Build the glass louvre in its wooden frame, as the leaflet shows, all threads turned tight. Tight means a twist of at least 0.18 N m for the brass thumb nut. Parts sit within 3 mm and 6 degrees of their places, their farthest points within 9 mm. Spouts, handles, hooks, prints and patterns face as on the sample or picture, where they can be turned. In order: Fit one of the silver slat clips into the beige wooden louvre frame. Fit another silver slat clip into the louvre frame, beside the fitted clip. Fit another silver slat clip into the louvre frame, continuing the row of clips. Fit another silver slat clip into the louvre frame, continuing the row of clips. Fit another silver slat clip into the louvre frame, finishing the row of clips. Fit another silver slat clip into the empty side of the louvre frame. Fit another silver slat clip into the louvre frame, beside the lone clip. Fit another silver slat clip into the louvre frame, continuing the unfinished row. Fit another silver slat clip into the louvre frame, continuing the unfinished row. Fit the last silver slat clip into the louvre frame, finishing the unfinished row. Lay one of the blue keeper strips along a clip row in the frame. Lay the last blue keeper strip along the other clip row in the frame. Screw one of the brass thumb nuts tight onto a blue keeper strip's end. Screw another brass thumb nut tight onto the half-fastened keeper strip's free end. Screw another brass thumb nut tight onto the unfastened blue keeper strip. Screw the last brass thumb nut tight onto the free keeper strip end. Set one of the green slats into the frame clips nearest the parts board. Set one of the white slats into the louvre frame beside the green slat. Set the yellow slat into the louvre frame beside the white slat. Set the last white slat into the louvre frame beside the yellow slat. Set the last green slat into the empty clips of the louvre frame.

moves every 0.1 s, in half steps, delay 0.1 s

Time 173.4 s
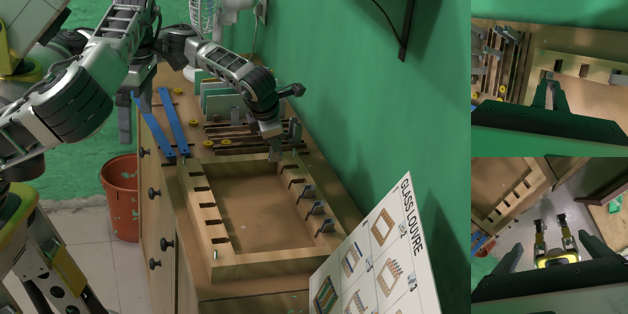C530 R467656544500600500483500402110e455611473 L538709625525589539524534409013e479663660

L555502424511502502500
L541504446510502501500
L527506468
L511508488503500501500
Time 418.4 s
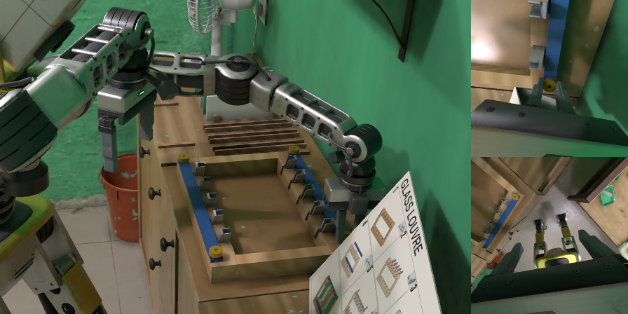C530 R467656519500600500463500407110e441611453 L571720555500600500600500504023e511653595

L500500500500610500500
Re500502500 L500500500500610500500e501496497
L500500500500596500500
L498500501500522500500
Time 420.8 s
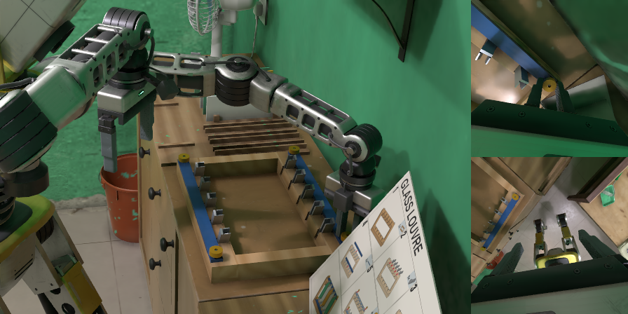C530 R467656519500600500463500407110e441611453 L571719555500600500573500432025e511653594

L498500501501458502510
L498500501500434500508
L500500500500406500500
L502500499500392500500e501492494
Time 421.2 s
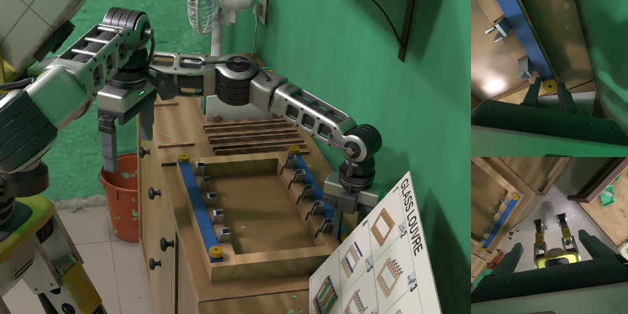C530 R467656519500600500463500407110e441611453 L570720555500600500594500467033e511653595

L502500499500390500500
L500500500500390500500
L498500501500396500500
L500500500500434500500
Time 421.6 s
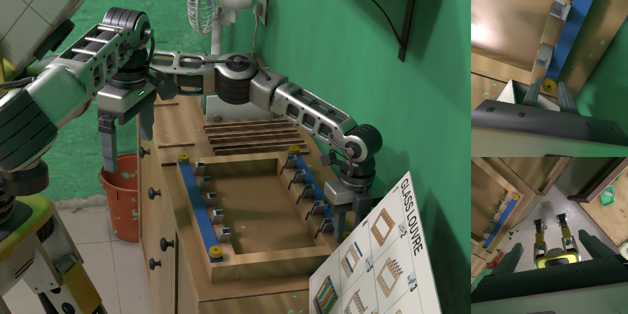C530 R467656519500600500463500407110e441611453 L570720555500600500589500545033e511652594

L500500500500474500500
L500500500
hold
L500500500500508500467
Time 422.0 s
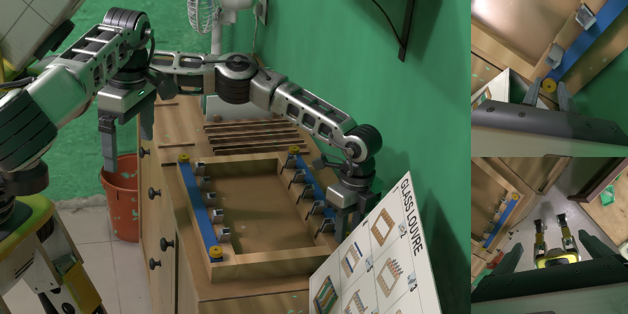C530 R467656519500600500463500407110e441611453 L571720555500600500579500562033e511652594

L500500500500546500500
L500500500500586500500
L500500500500606500500
L500500500500612500500
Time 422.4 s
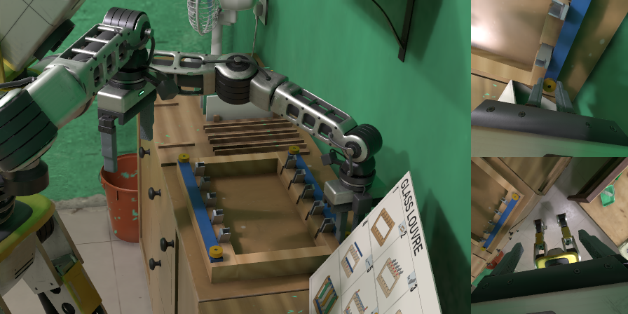C530 R467656519500600500463500407110e441611453 L571720555500600500597500525023e511652594

L500500500500612500500
L500500500500612500500
L500500500500610500500
L500500500501596502500
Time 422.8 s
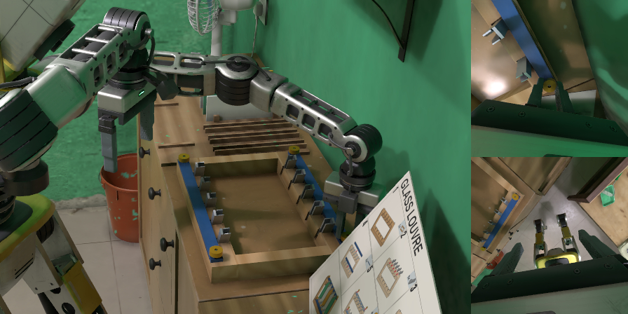C530 R467656519500600500463500407110e441611453 L571720555500600500584500446023e511653594

L498500501501522502500
L498500501500440500510
L498500501500396500500
L500500500500388500500
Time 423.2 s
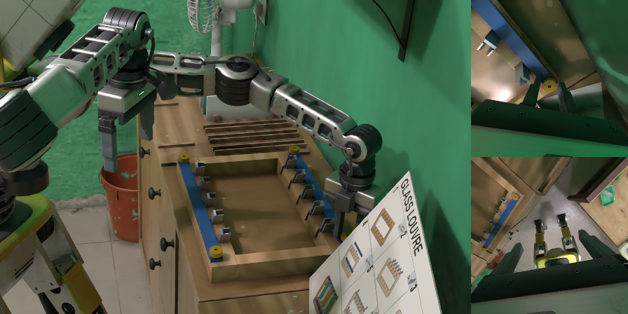C530 R467656519500600500463500407110e441611453 L571720555500600500585500448033e511653595

L499500498501390502500
L499500498500390500500
Re498500501 L500498500500388500500e501490497
L501498502500404500500
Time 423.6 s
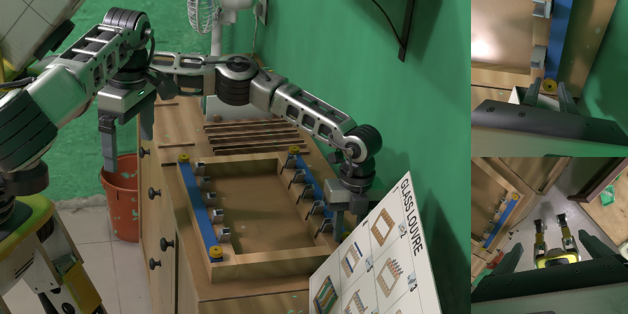C530 R467656519500600500463500407110e441611453 L570720555500600500596500526033e511653594

L500500500500480500500
L500500500500560500466
L500500500500602500500
L500500500500610500500
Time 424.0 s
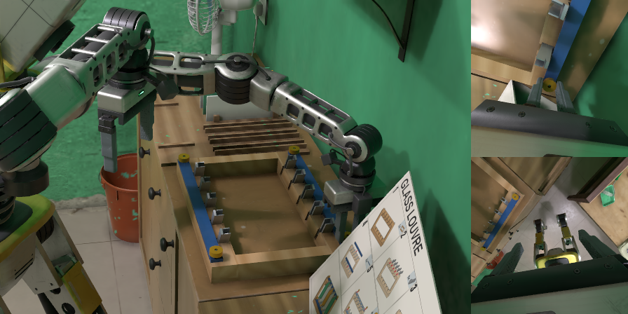C530 R467656519500600500463500407110e441611453 L571720555500600500597500525025e511652594

L500500500500612500500
L500500500500612500500
L500500500501612502500
L498500501501596502500
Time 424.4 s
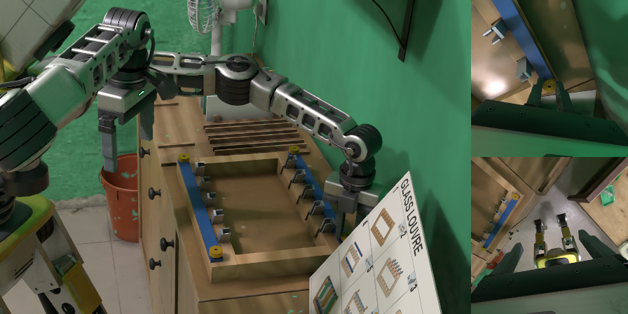C530 R467656519500600500463500407110e441611453 L571720555500600500584500446025e511653594

L498500501500520500500
L498500501500440500510
L498500501501398502508
L499500498500388500500
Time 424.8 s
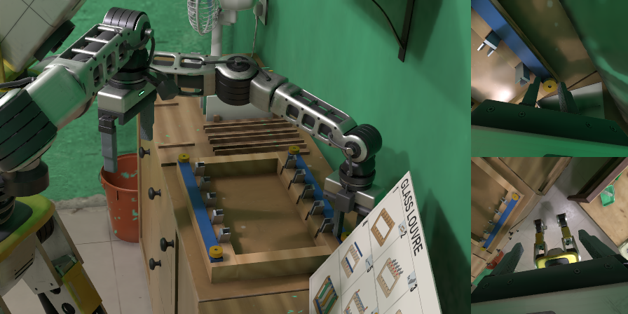C530 R467656519500600500463500407110e441611453 L570720555500600500585500448034e511653595

L501500497500388500500
L501500502500388500500
L500500500500388500500
L500500500500404500500
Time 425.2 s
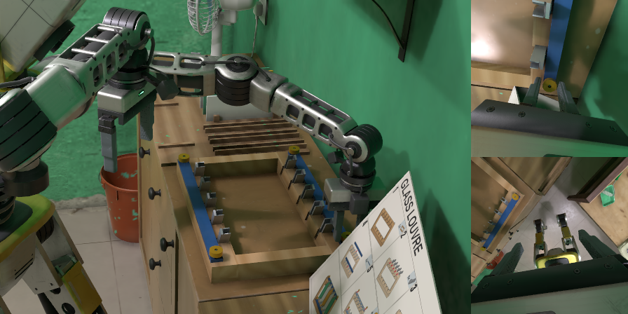C530 R467656519500600500463500407110e441611453 L570720555500600500596500527033e511653594

L500498500500480500500
L500498500500560500467
L500500500500602500500e502496499
L500502500500612500500
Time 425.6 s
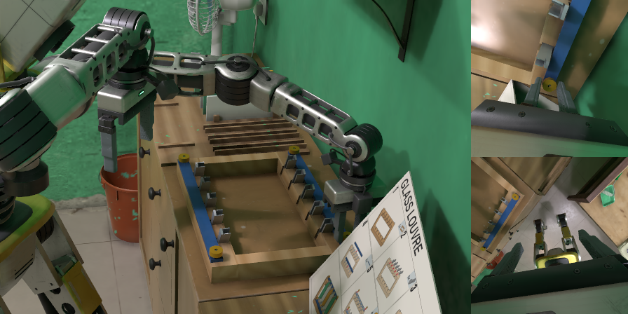C530 R467656519500600500463500407110e441611453 L571719555500600500597500525025e511653594

L500502500500612500500
L500502500500610500500
L500502500500610500500
L498502501500596500500
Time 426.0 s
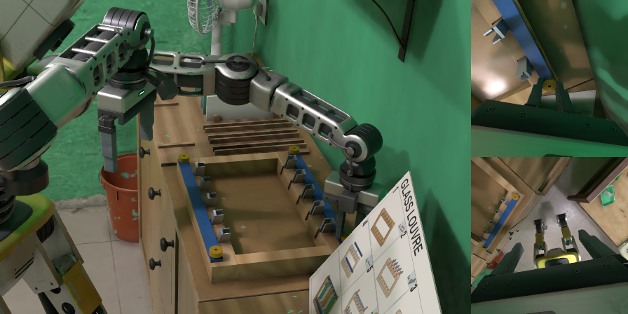C530 R467656519500600500463500407110e441610453 L571719555500600500585500447024e511652594

L498502501500522500500
L498502501500440500510
L500502500500398500509
L500502500500388500500
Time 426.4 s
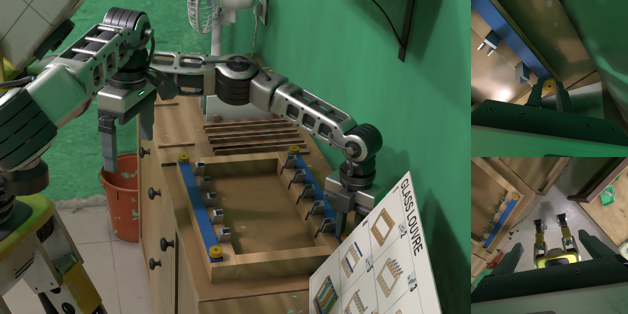C530 R467656519500600500463500407110e441610453 L570719555500600500585500447034e511653594

L500500500500388500500
L500498500500388500500
L500498500500388500500
L500500500500404500500
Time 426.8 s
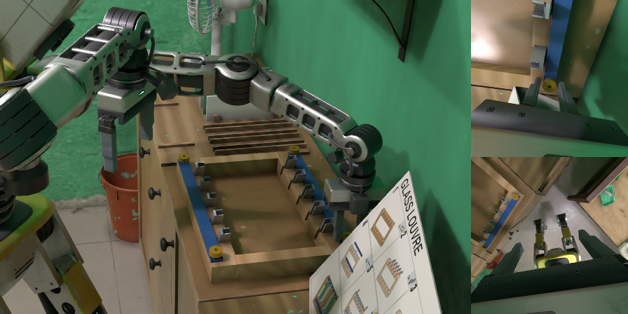C530 R467656519500600500463500407110e441610453 L570720555500600500596500526033e511653594

L500500500500480500500
L500500500500560500466
L500500500500602500500
L500500500500610500500
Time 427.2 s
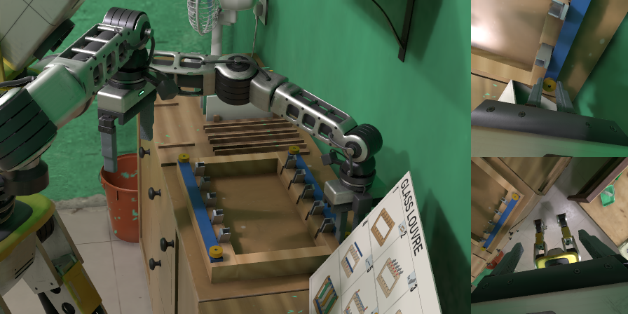C530 R467656519500600500463500407110e441610453 L571719555500600500597500525024e511652594

L500500500500612500500
L500500500500612500500
L500500500500612500500
L498500501500604500500
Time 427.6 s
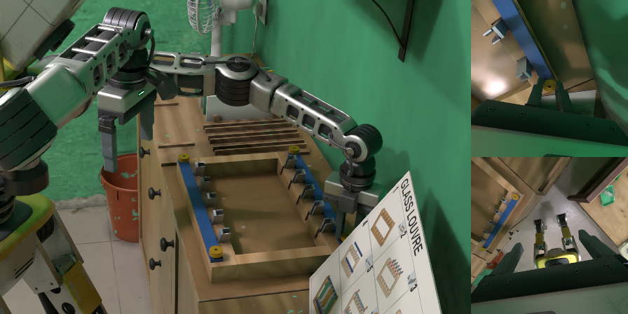C530 R467656519500600500463500407110e441610453 L571719555500600500584500446024e511653594

L498500501500566500500
hold
hold
L498500501500500500500
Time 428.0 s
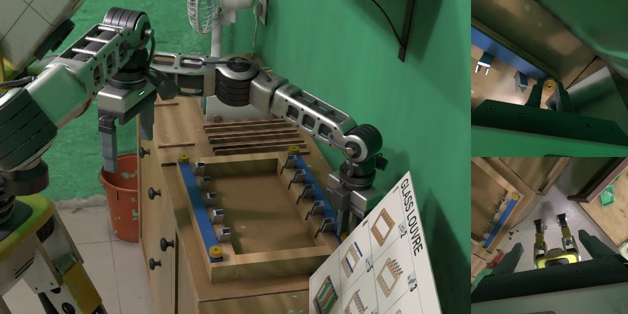C530 R467656519500600500463500407110e441610453 L571719555500600500557500418024e511654595

hold
L500500500
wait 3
L498500501500454500510
L498500501500410500509
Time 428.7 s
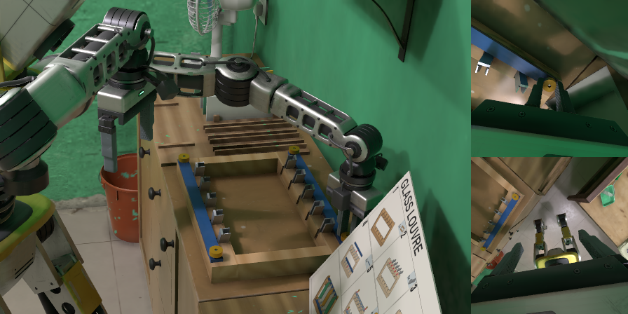C530 R467656519500600500463500407110e441610453 L571719555500600500560500420024e511654594

L498500501500390500500
L500500500500394500500
L502500499500418500500
L502500499500446500500
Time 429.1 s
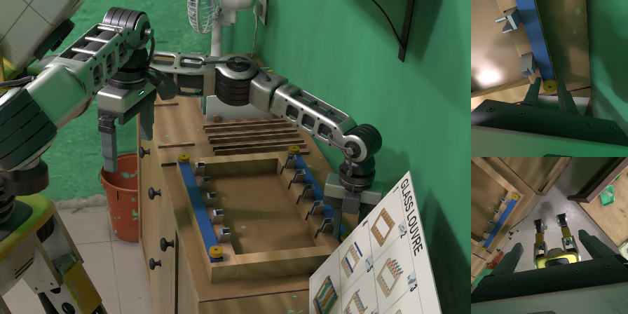C530 R467656519500600500463500407110e441610453 L570720555500600500598500482033e511653595

L500500500500460500500
L500500500500464500500
L500500500500464500500
L500500500500458500500
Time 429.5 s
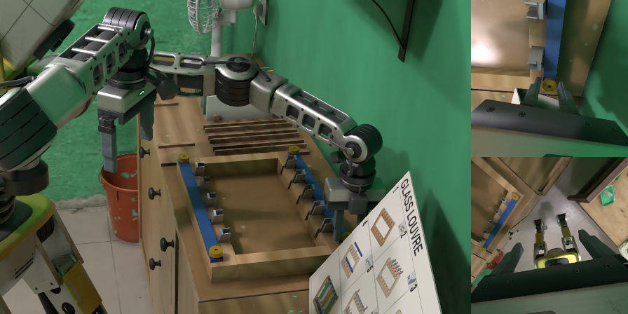C530 R467656519500600500463500407110e441610453 L571720555500600500599500513033e511653594

L500500500500434500500
L500500500500422500500
L500500500500482500500
L500500500500556500467
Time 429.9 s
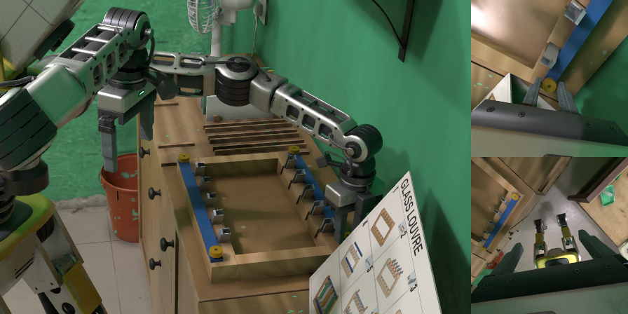C530 R467656519500600500463500407110e441610453 L571720555500600500585500553033e511653594

L500500500500574500500
L500500500500554500500
L500500500500540500500
L500500500500536500500
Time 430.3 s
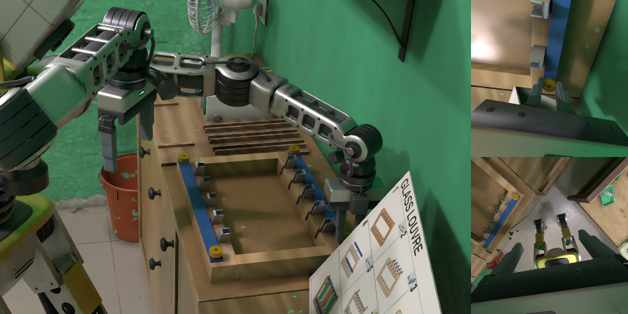C530 R467656519500600500463500407110e441610453 L571720555500600500599500512025e511653594

L500500500500536500500
L500500500500542500500
L500500500500566500500
L498500501500592500500
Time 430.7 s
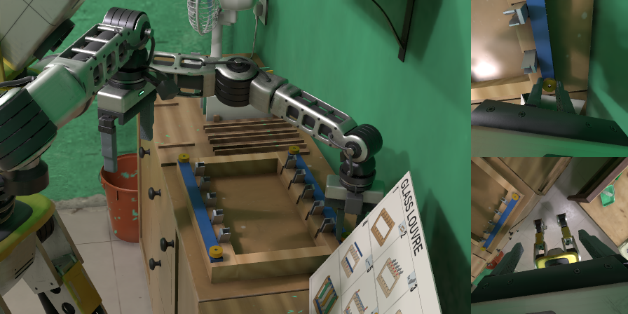C530 R467656519500600500463500407110e441610453 L571720555500600500598500481025e511654594

L498500501500608500500
L498500501500602500500
L498500501500552500500
L498500501500496500500
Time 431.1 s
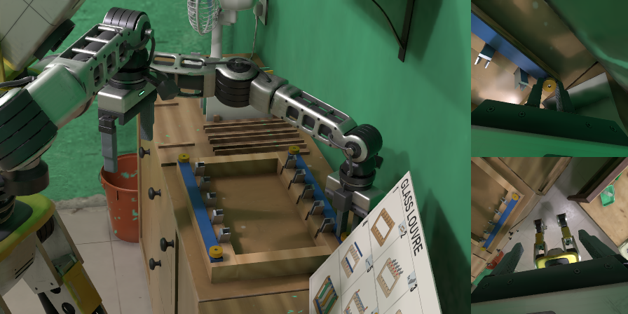C530 R467656519500600500463500407110e441610453 L571720555500600500562500422025e511654595

L498500501500468500500
L498500501500462500500
L498500501500462500500
L498500501500456500510
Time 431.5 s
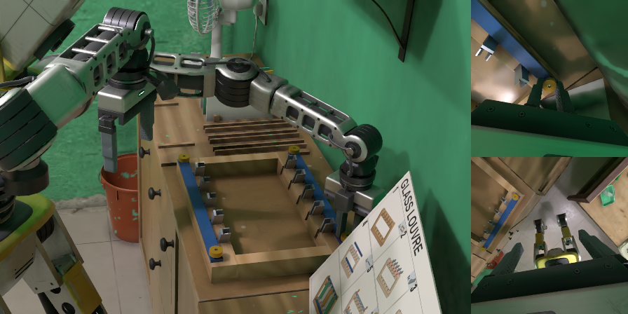C530 R467656519500600500463500407110e441610453 L571720555500600500577500436025e511654595

L498500501500430500508
L498500501500404500500
L500500500500392500500
L502500499500394500500
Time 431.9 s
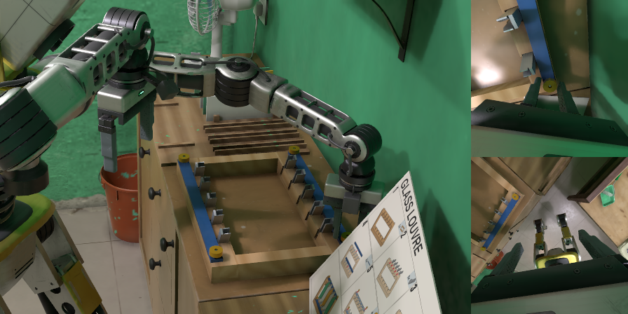C530 R467656519500600500463500407110e441610453 L570720555500600500599500486033e511654595

L502498499500418500500
L500498500500446500500
L500500500500460500500e501490497
L500500500500464500500
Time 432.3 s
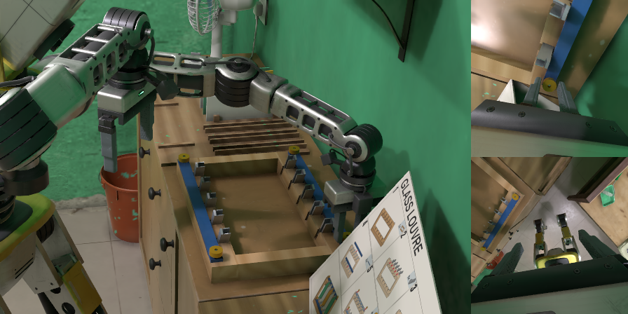C530 R467656519500600500463500407110e441610453 L570719555500600500592500539033e511654594

L500500500500464500500
L500502500500468500500
L500500500500494500500
L500500500500522500500
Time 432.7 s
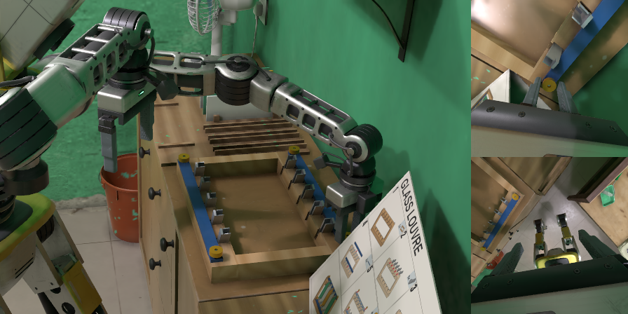C530 R467656519500600500463500407110e441610453 L571720555500600500580500559033e511653594

L500500500500536500500
L500500500500538500500
L500500500500536500500
L500500500500542500467
